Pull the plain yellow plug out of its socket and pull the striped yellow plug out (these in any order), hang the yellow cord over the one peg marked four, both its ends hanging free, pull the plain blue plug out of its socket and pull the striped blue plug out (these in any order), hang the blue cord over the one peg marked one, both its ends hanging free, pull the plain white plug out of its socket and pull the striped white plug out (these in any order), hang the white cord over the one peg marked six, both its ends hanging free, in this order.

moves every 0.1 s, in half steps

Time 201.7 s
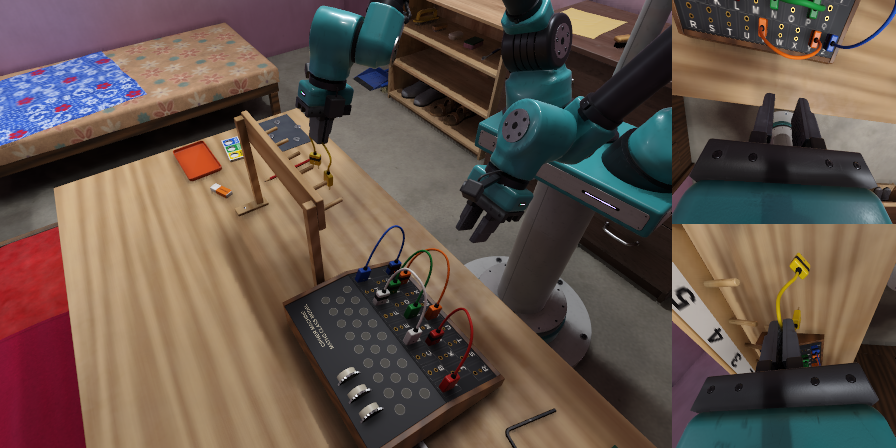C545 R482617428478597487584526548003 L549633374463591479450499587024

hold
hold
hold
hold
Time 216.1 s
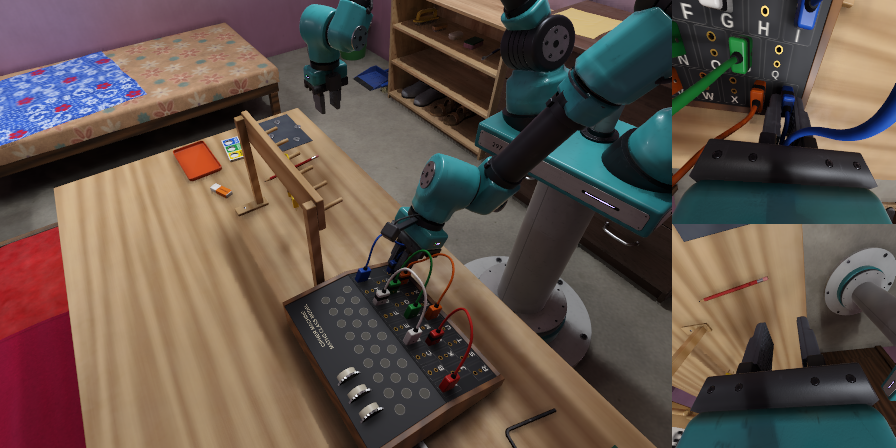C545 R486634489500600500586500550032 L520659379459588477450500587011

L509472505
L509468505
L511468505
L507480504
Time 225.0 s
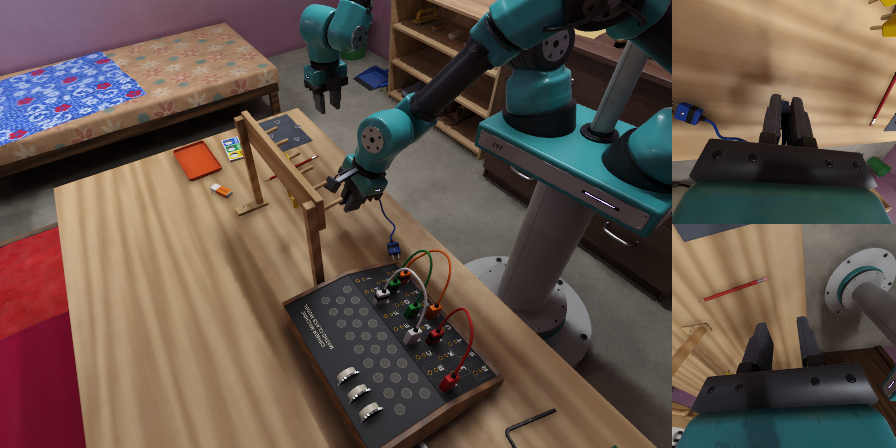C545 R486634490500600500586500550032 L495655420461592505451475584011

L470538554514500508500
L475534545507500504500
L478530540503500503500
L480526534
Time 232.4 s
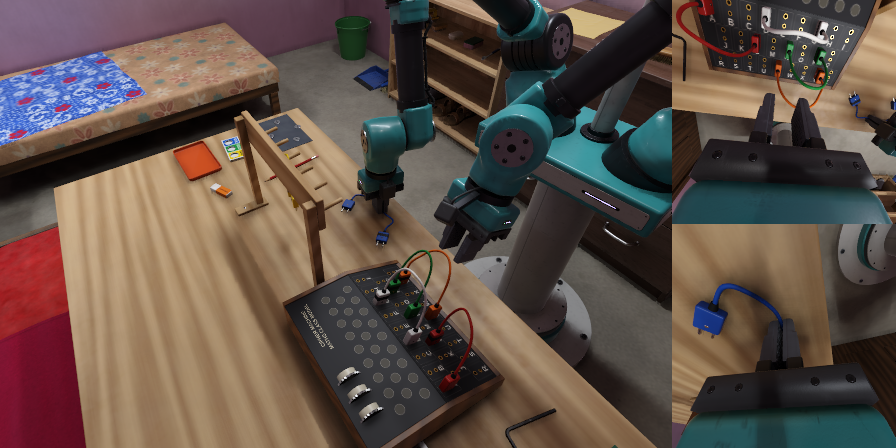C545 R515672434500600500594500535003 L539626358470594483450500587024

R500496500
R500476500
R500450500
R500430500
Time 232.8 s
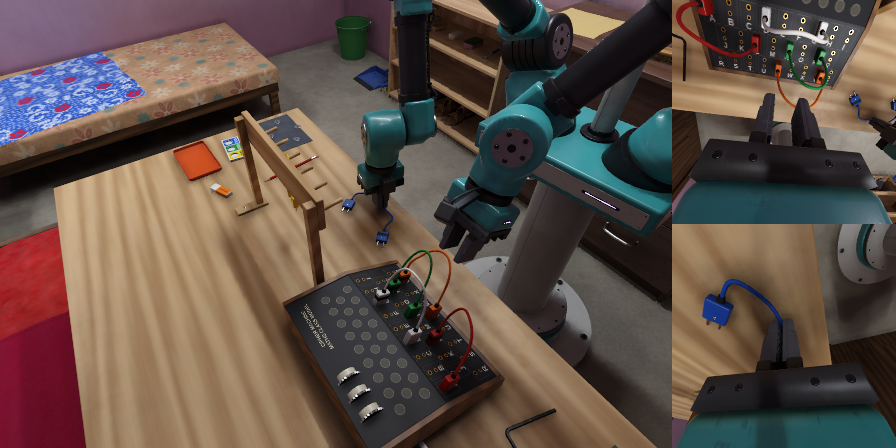C545 R515666434500600500594500535003 L539626358470594483450500587024

R499422498
R496418491499500502500
R495418480499498504500
R491426466498496506500
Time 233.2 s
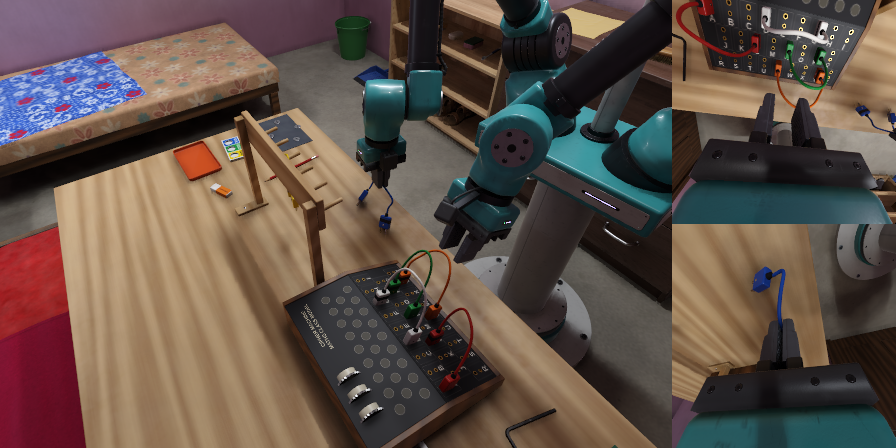C545 R514649432499600499594502535003 L539626358470594483450500587024

R486432453498494508500
R485442444495494509500
R483450435495494509500
R480452430495492511500
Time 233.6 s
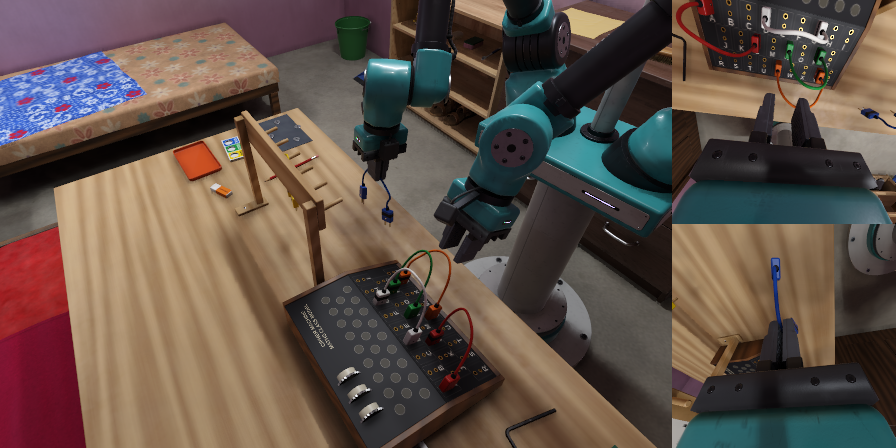C545 R511636420492600496592508539003 L539626358470594483450500587024

R480454430495492511500
R482456432495492511500
R480456430494492513500
R480454430494492513500
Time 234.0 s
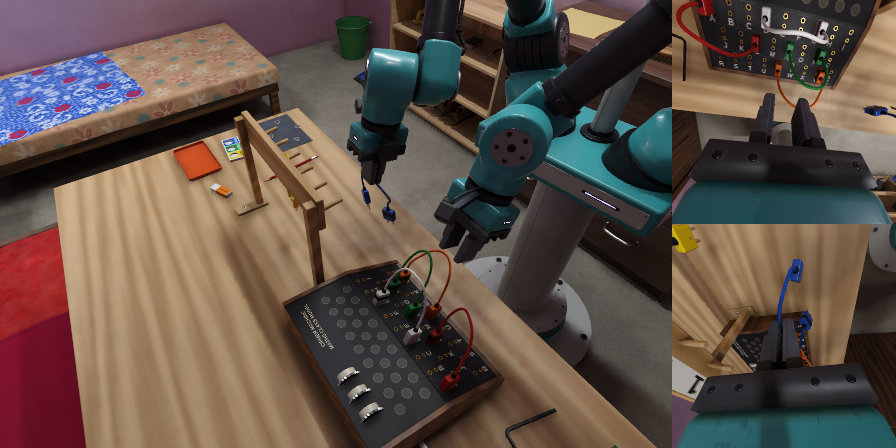C545 R507626405484598492588518544003 L539626358470594483450500587024

R482456432495492511500
R485464444495494509500
R489474459496496507500
R494484476
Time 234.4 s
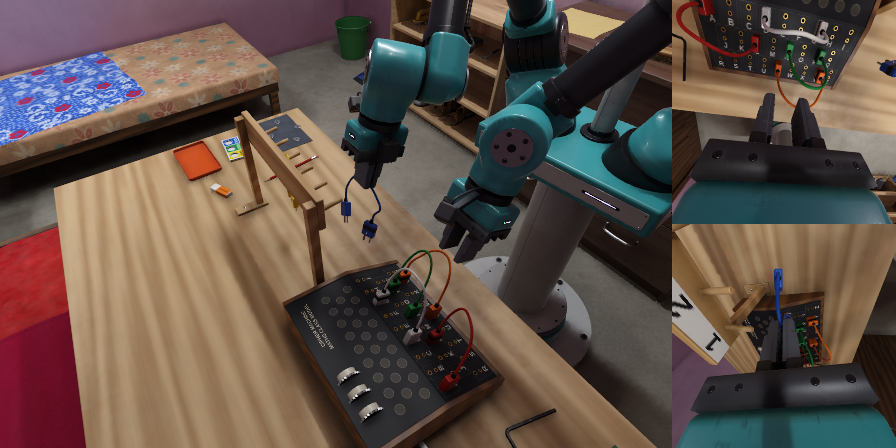C545 R503618393478597488584525548003 L539626358470594483450500587024

hold
hold
hold
hold
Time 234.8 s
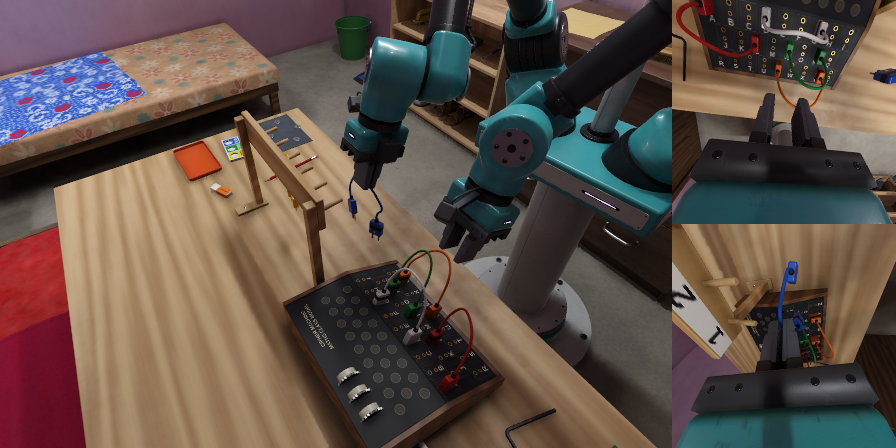C545 R503617392478597487584526548003 L539626358470594483450500587024

hold
hold
hold
hold
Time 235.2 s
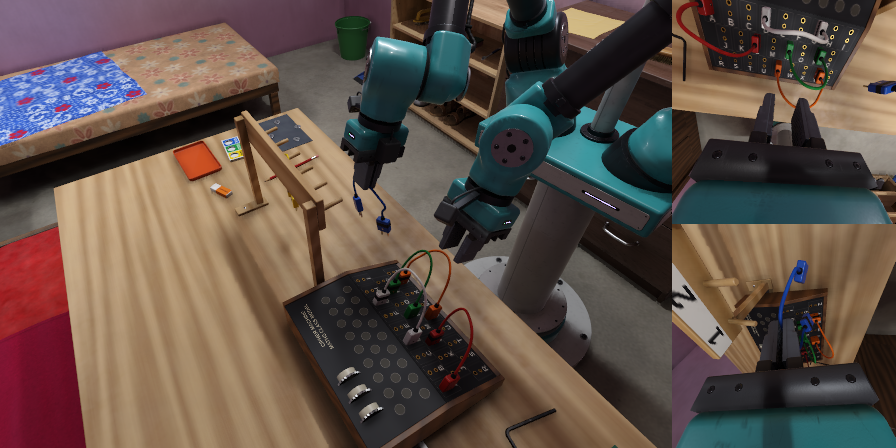C545 R503617392478597487584526548003 L539626358470594483450500587024

hold
hold
hold
hold
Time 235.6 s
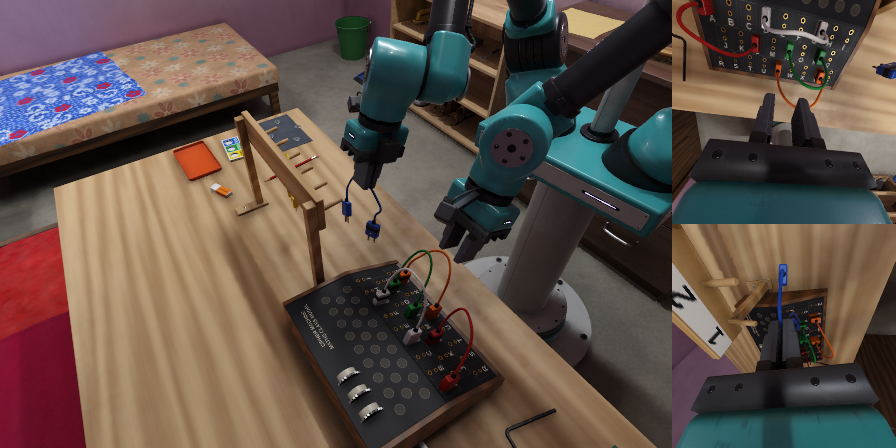C545 R503617392478597487584526548003 L539626358470594483450500587024

hold
hold
hold
hold
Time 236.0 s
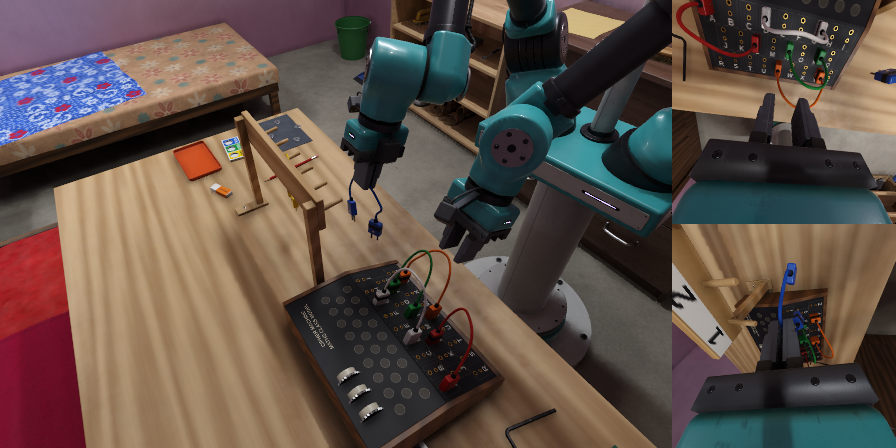C545 R503617392478597487584526548003 L539626358470594483450500587024

hold
hold
hold
hold
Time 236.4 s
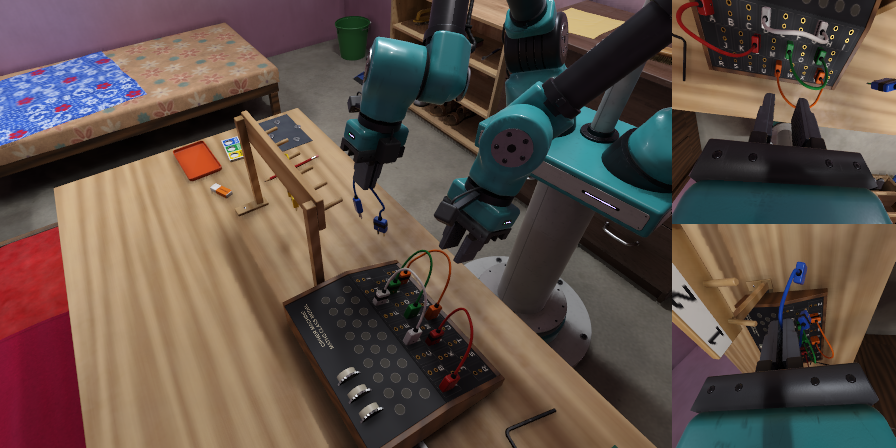C545 R503617392478597487584526548003 L539626358470594483450500587024

hold
hold
hold
hold
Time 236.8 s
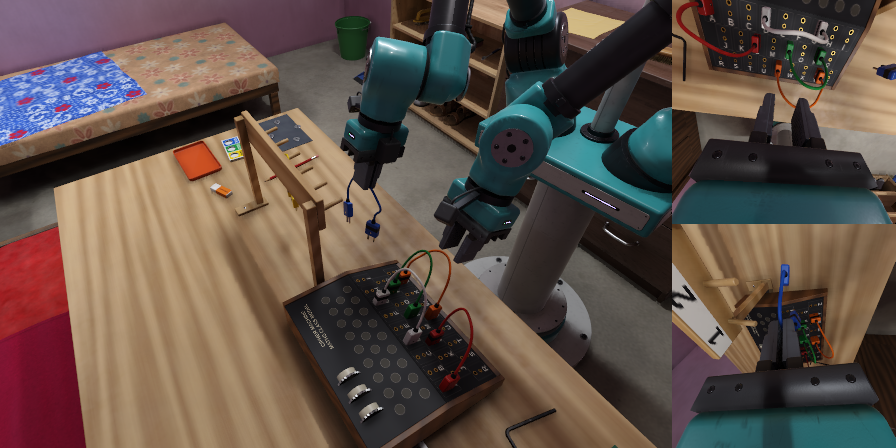C545 R503617392478597487584526548003 L539626358470594483450500587024

hold
hold
hold
hold
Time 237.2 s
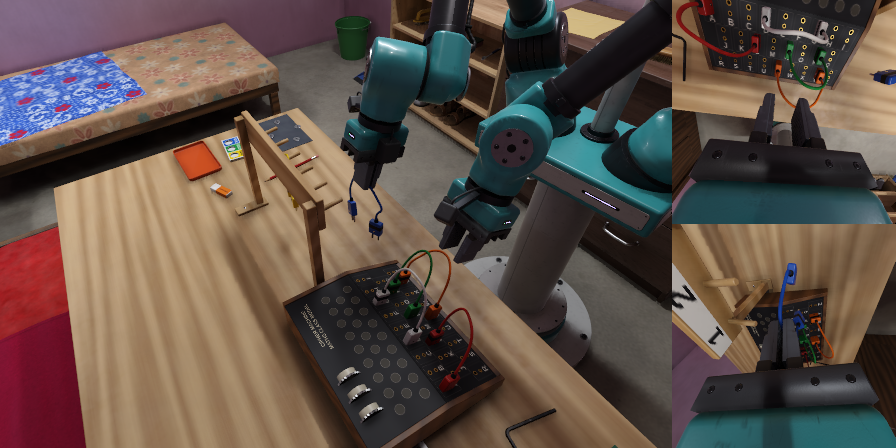C545 R503617392478597487584526548003 L539626358470594483450500587024

hold
hold
hold
hold
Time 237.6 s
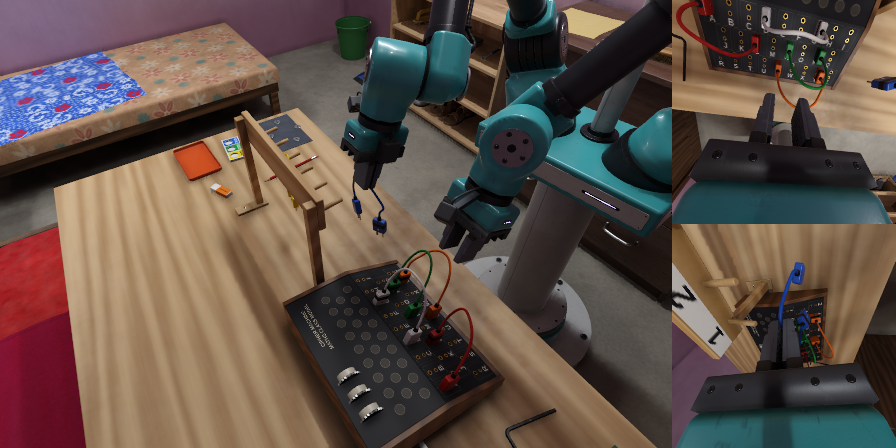C545 R503617392478597487584526548003 L539626358470594483450500587024

hold
hold
hold
hold
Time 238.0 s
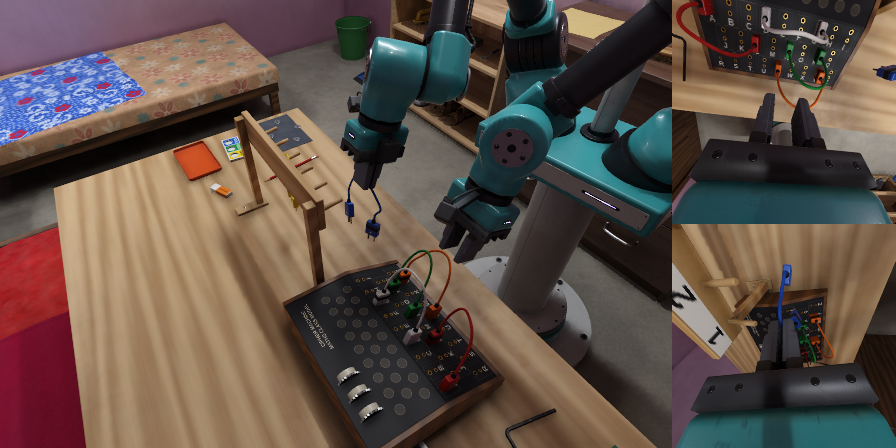C545 R503617392478597487584526548003 L539626358470594483450500587024

hold
hold
hold
hold
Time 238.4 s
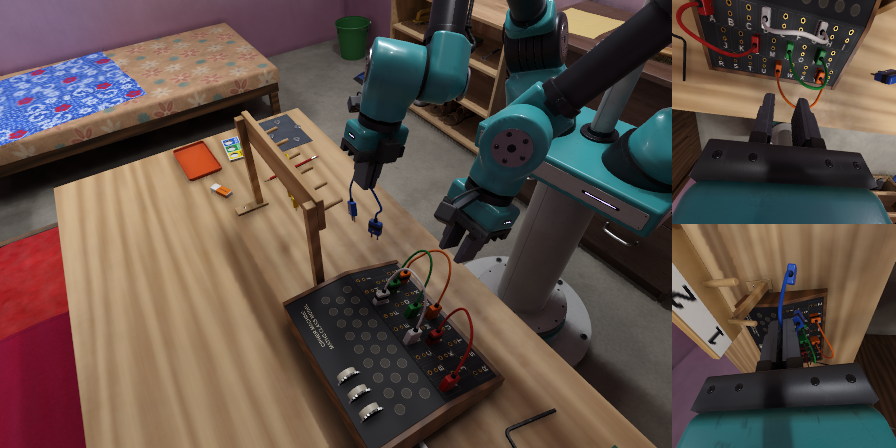C545 R503617392478597487584526548003 L539626358470594483450500587024

R482502491
R464504480
R457504475
R460502478
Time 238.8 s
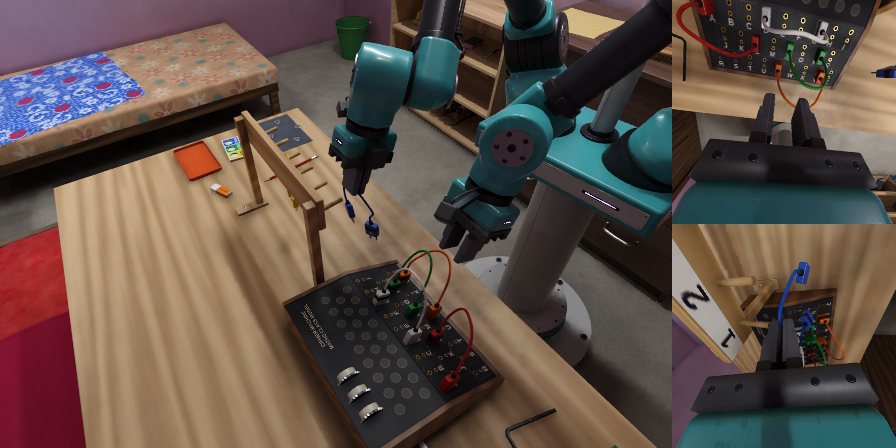C545 R497618388478597488584525548003 L539626358470594483450500587024

R464504480
R468506481
R469506483
R473506486
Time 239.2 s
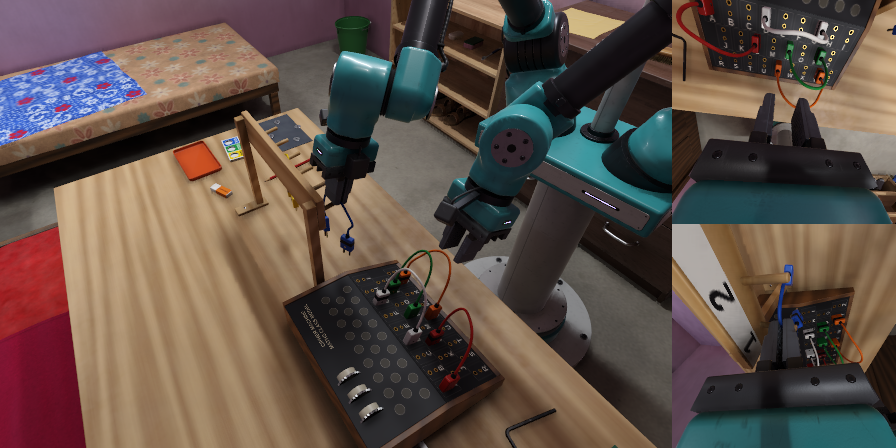C545 R490619384478597488584525548003 L539626358470594483450500587024

R482502491
hold
hold
hold
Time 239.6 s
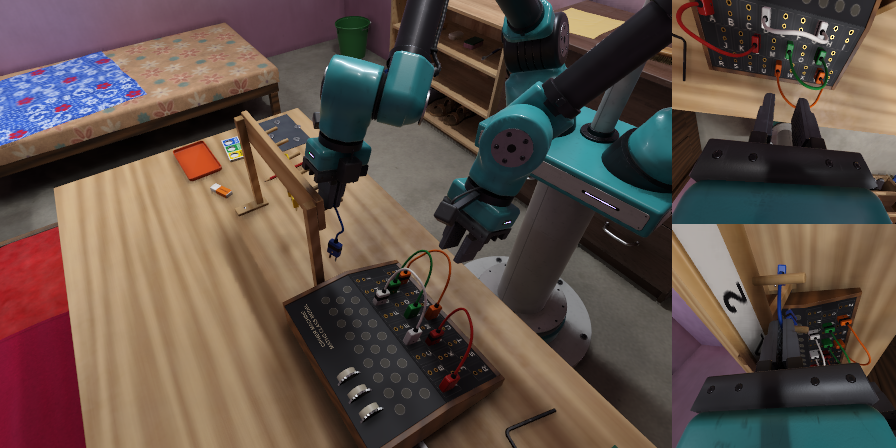C545 R488619383478597488584525548003 L539626358470594483450500587024

hold
R500500500500500500512
hold
hold
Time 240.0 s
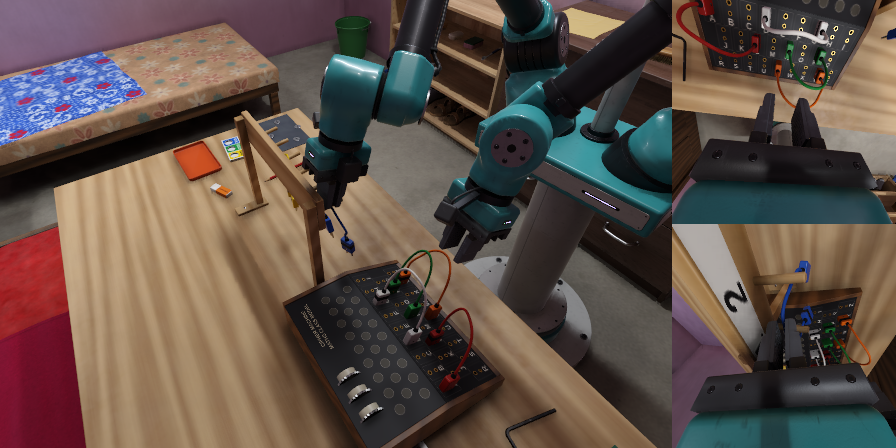C545 R487619383478597487584526548012 L539626358470594483450500587024

hold
R506496502
R513474506
R525458513
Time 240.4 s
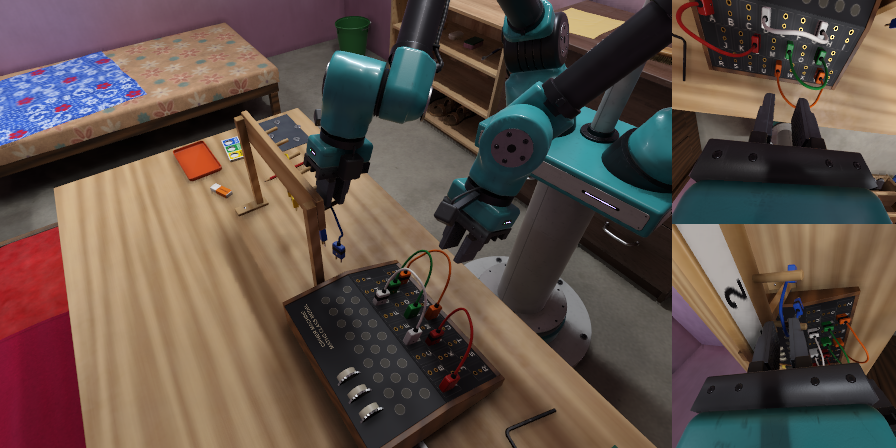C545 R489617383478597487584526548015 L539626358470594483450500587024

R548464528
R570480540500500500517
R583488546
R580494548
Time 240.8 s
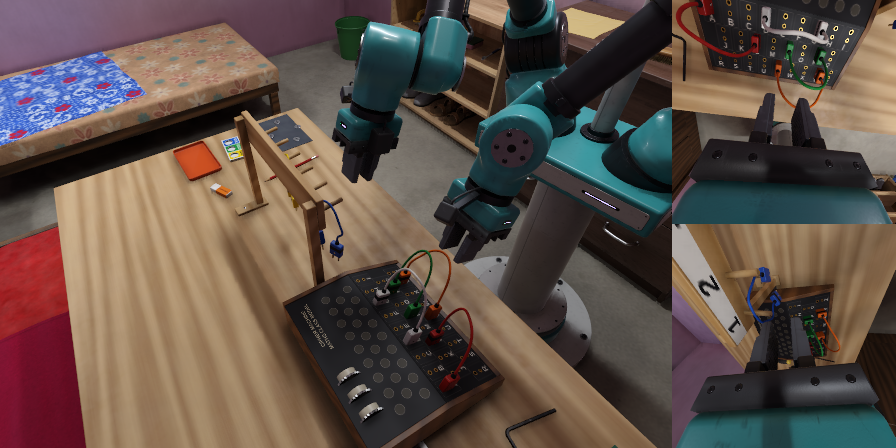C545 R502611391477597487584526548024 L539626358470594483450500587024

R566498539
R545500525
R520500512
hold
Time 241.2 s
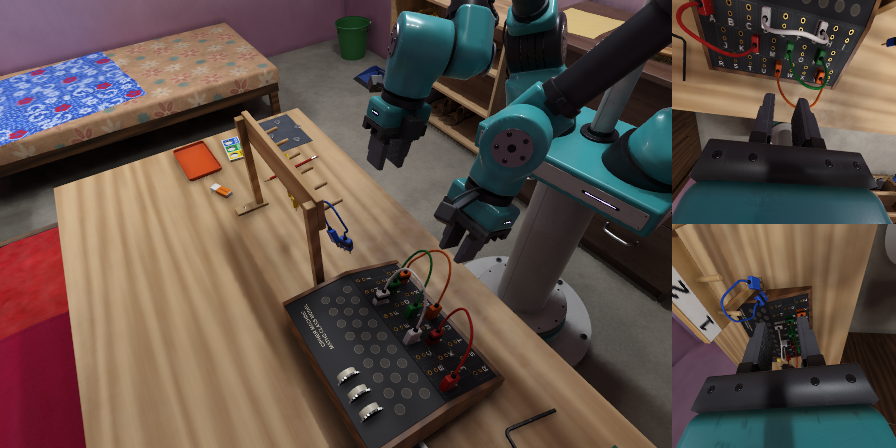C545 R513611397477597487584526548032 L539626358470594483450500587024

hold
hold
hold
R495506519501500498500 L477494500500500500497
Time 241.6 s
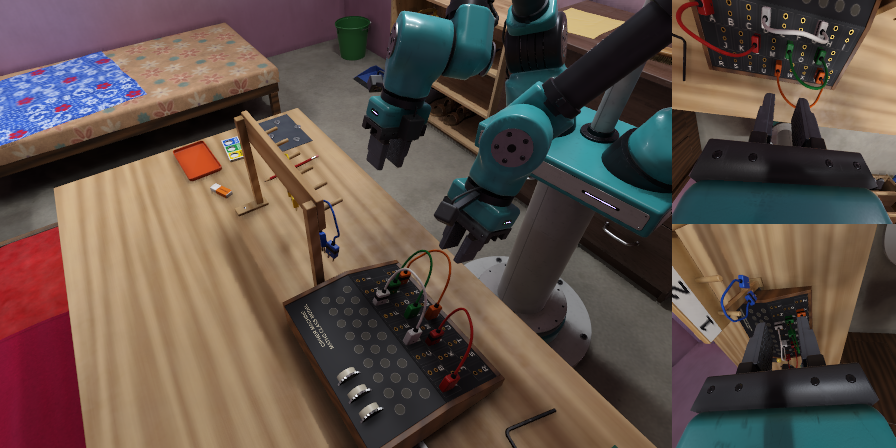C545 R512611397477597487584526548032 L539626358470594483450500587024

R488510542501500496500 L454486500
R479516567501500496500 L434482500
R475520582504500495500 L422478497
R472526592504500493500 L415478499
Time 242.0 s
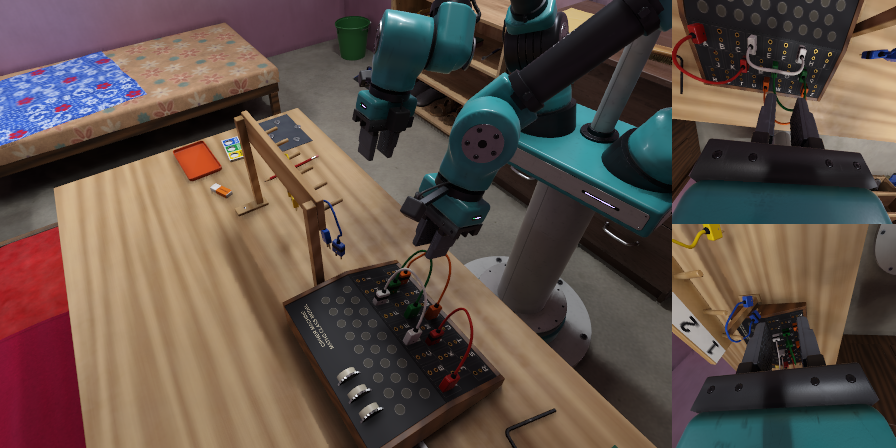C545 R508614411481597489585522548032 L525622357470594484450499587021

R473524594504500493500 L420484496
R472524598504500493500 L437506495
R470524598504500493500 L457530492498500501500
R470526598506500493500 L470552489
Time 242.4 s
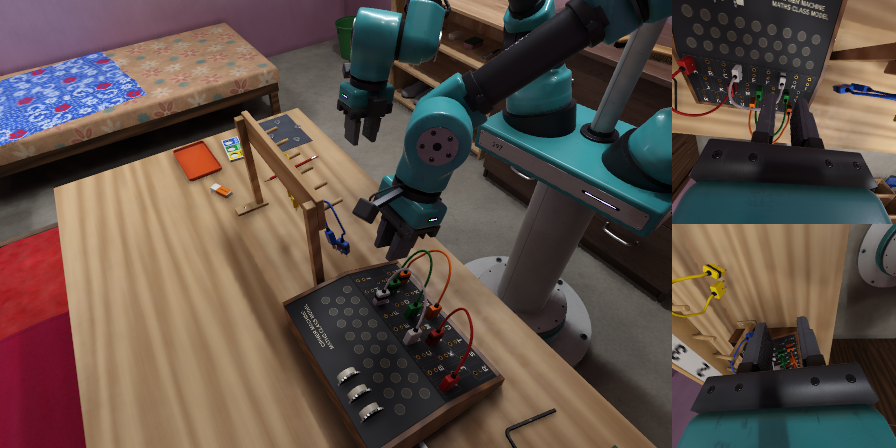C545 R502620432486599491586516549032 L511623356471594483450500587021

R470526598506500493500 L477562487
R471524596504500493500 L480564488
R470524598504500493500 L480564488
R473524596506498493500 L484552489
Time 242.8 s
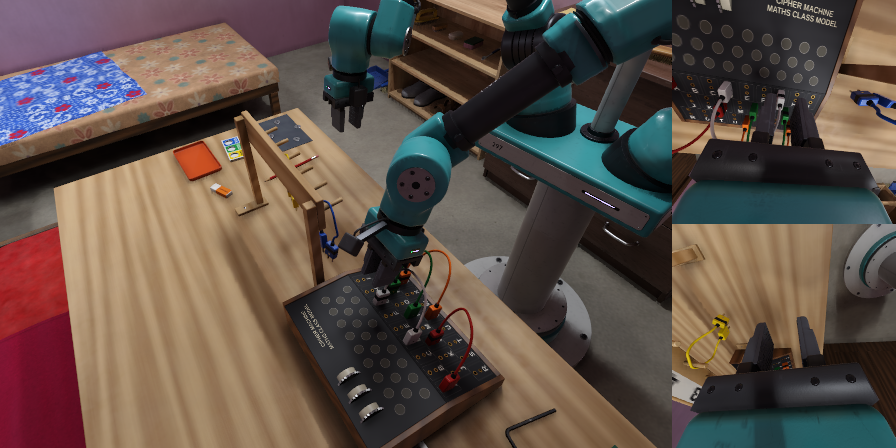C545 R496625454492599494586510549032 L506637354470594483450500587021

R472526598506500493500 L488540492
R470524598504500495500 L493522496
R471524596504500495500
R473522590506500493500 L500502500
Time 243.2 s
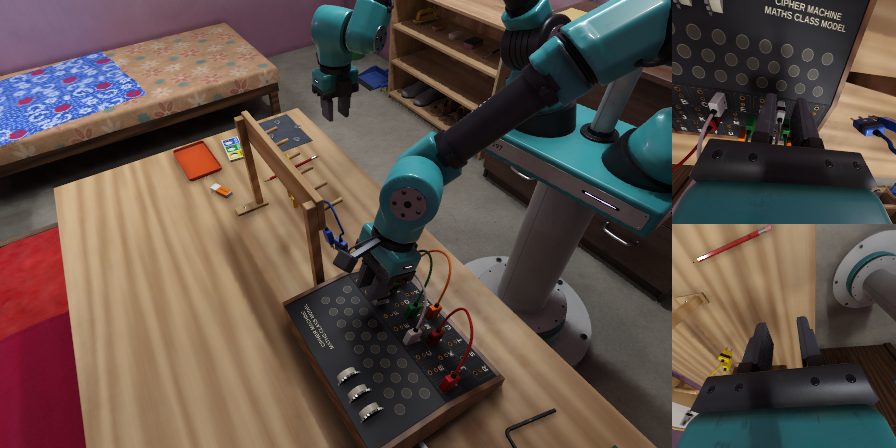C545 R490631475496600497586505550032 L505642352470594483450500587021

R476520578505500495500
R483516562503500497500
R488510542503500497500
R492506521
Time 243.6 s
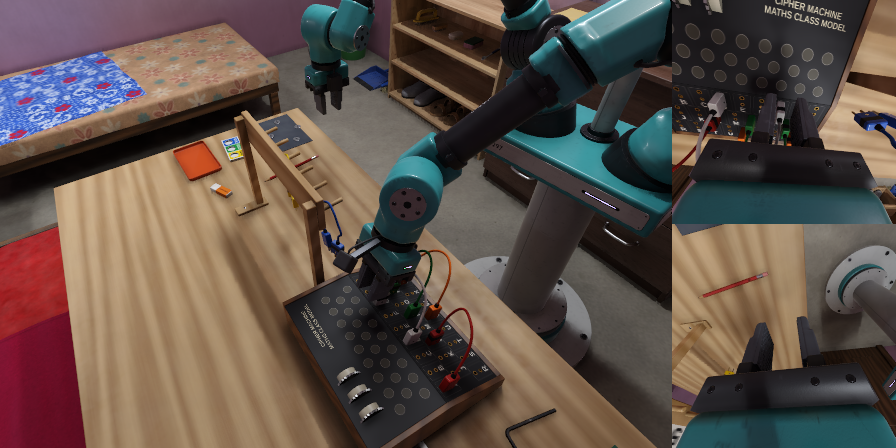C545 R486634489500600500586500550032 L505643352470594483450500587021

hold
hold
hold
hold
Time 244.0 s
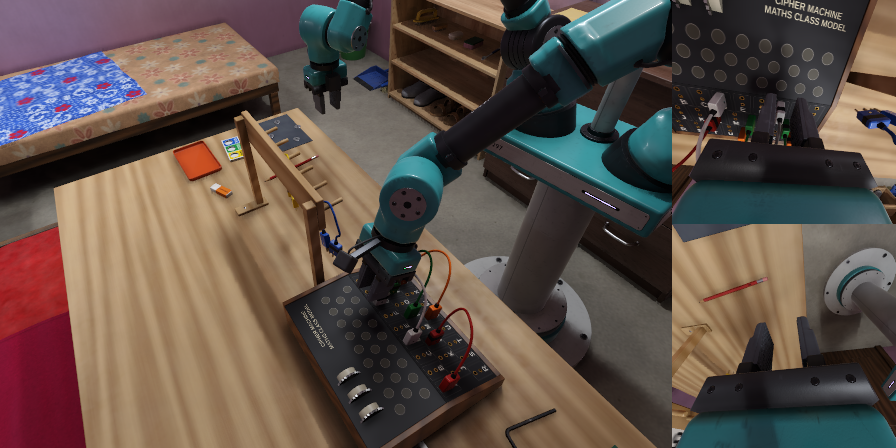C545 R486634490500600500586500550032 L505643352470594483450500587021

hold
hold
hold
hold
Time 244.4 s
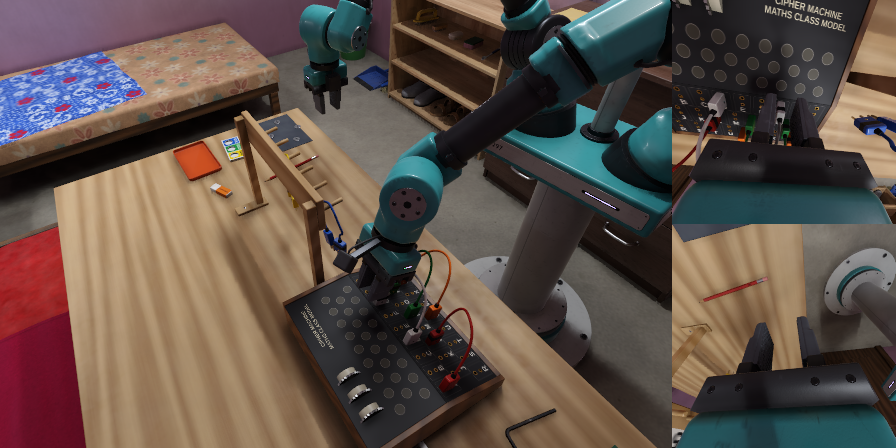C545 R486634489500600500586500550032 L505643352470594483450500587021

hold
hold
L504518501
L505538504
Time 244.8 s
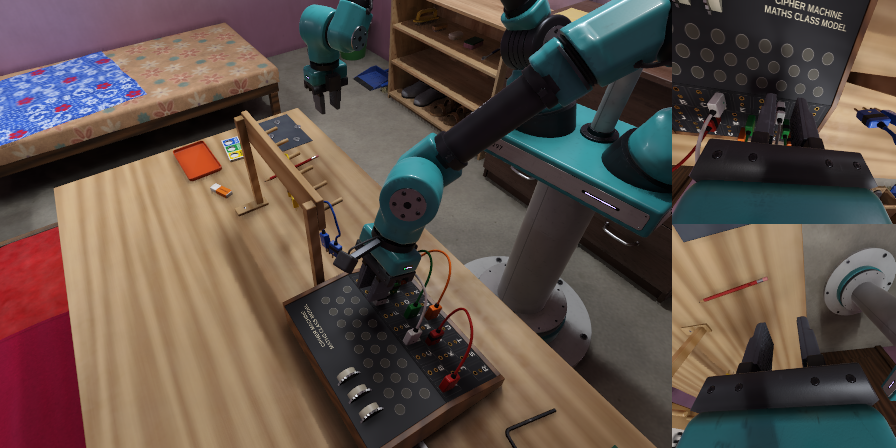C545 R486634489500600500586500550032 L505644353470594482450500587021

L507546504
L507538504502500501500
L506524502
L500508500
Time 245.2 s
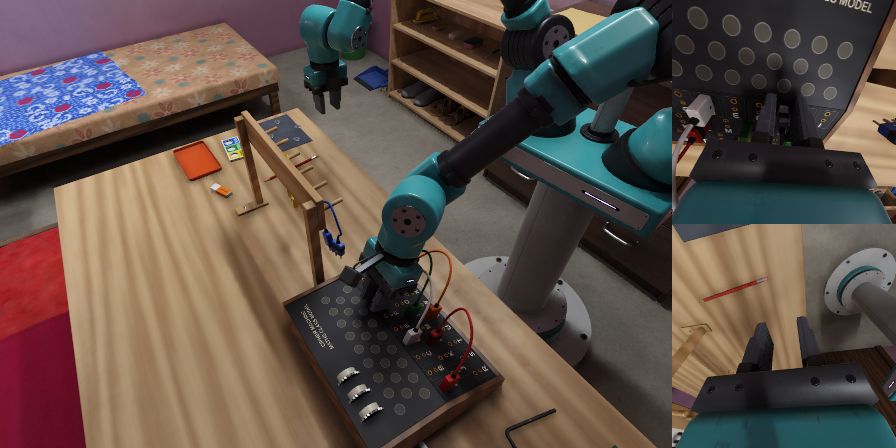C545 R486634489500600500586500550032 L506652353470594483450500587021

hold
L500500500500500500479
hold
hold
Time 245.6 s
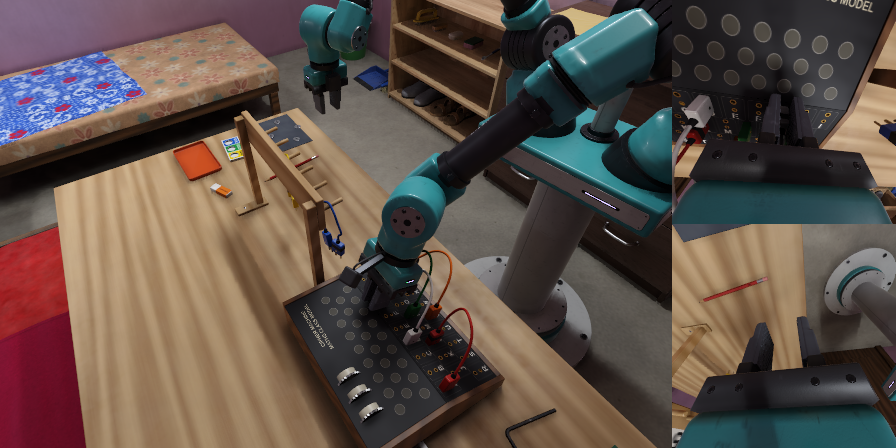C545 R486634489500600500586500550032 L506652353470594483450499587013

hold
L500498500
L502492501
L506484502
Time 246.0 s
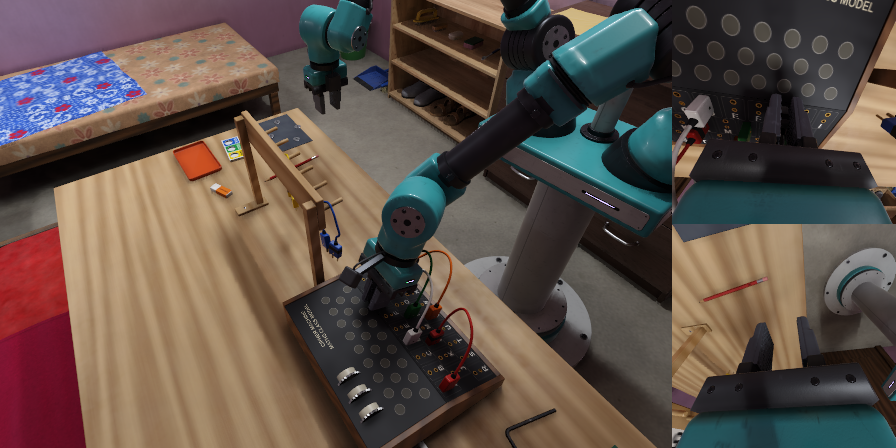C545 R486634489500600500586500550032 L506652353470594483450499587011

L507476504
L509472505
L511468505
L510466507
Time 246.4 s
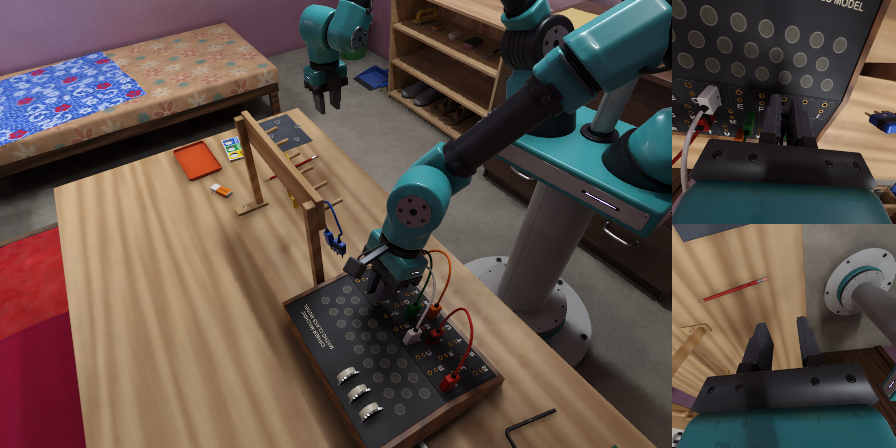C545 R486634489500600500586500550032 L508647354470594483450499587011

L505478505
hold
hold
hold
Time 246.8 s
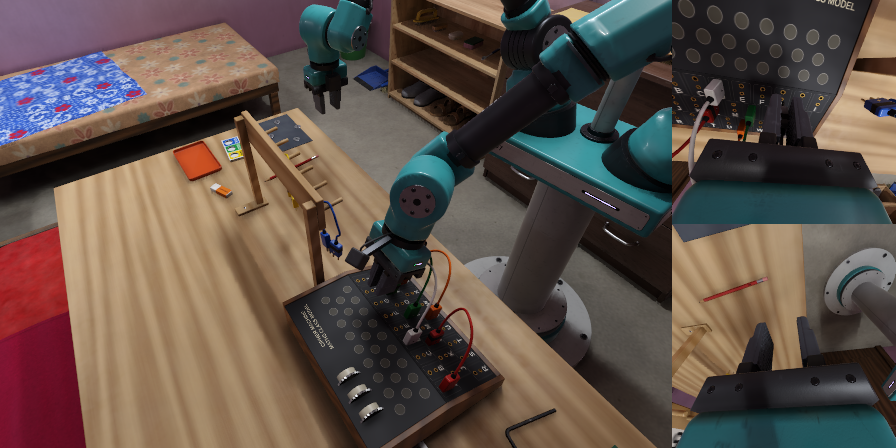C545 R486634490500600500586500550032 L509644355470594483450499587011

L481498495
L462496489
R500500500 L446496487
L440494483
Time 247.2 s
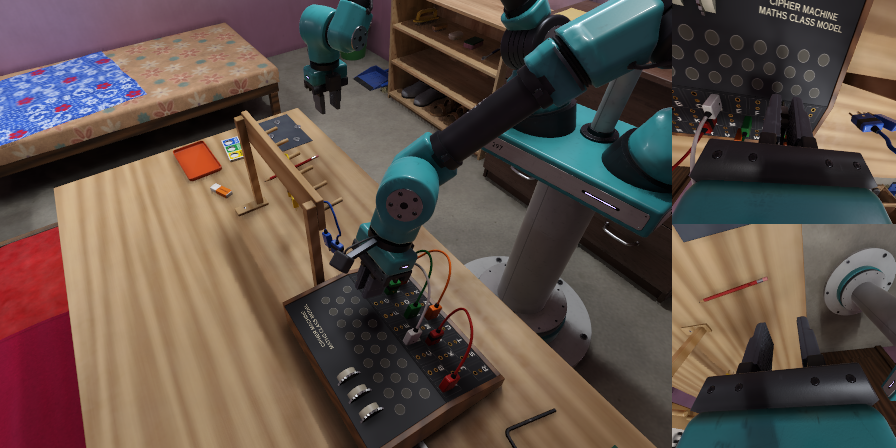C545 R486634489500600500586500550032 L502643353470594484450499587011

L440496483
L444500484
L463512492
L482522497498500499513
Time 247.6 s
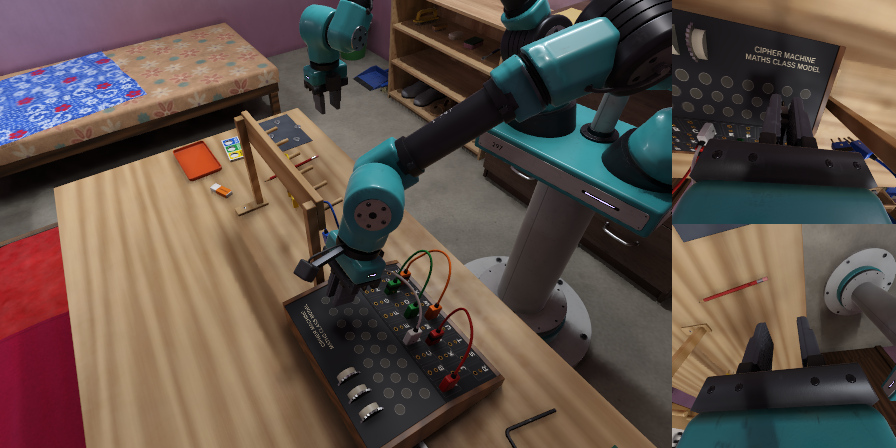C545 R486634489500600500586500550032 L491644350470594484450499587011

L494518498
hold
hold
L502498501
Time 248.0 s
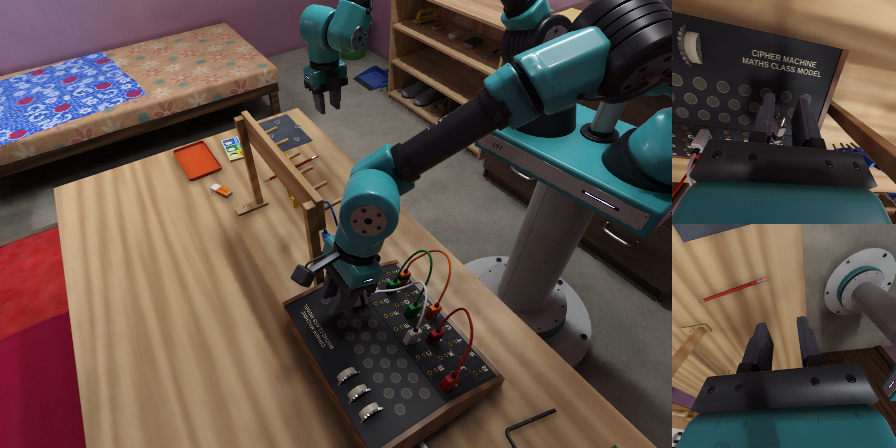C545 R486634489500600500586500550032 L490646350471594483450500587024

L505476504
L510452507
L514428508
L518416509
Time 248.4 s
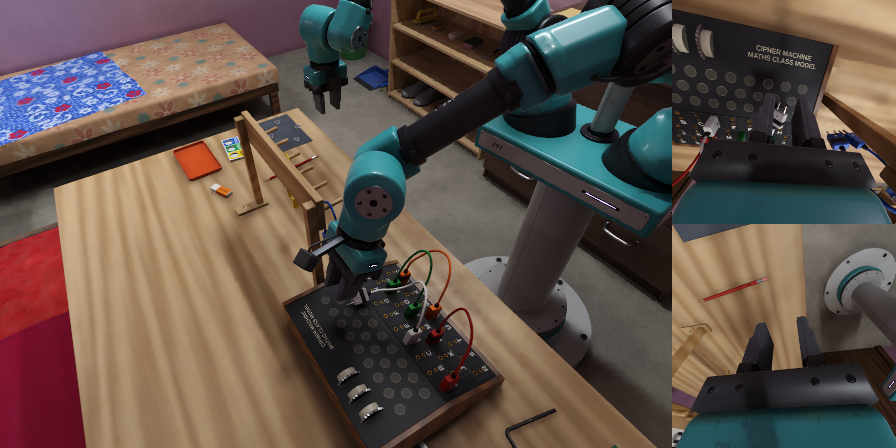C545 R486634489500600500586500550032 L492636351470594483450500587024

L522410510
L528412512
L548438505
L574466496
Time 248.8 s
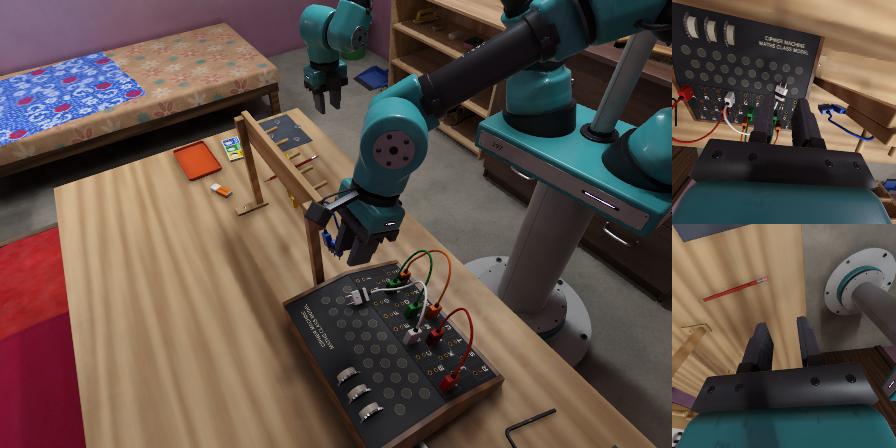C545 R486634490500600500586500550032 L499619353470594483450500587024

L590494490
L597514488
L599524487
L597522488
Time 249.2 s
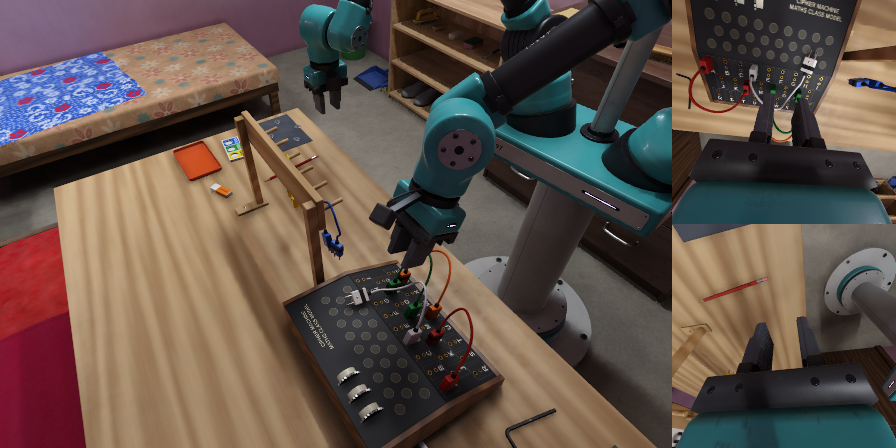C545 R486634490500600500586500550032 L520620350470594483450500587024

L593522489
L589520488
L569516490
L547510495
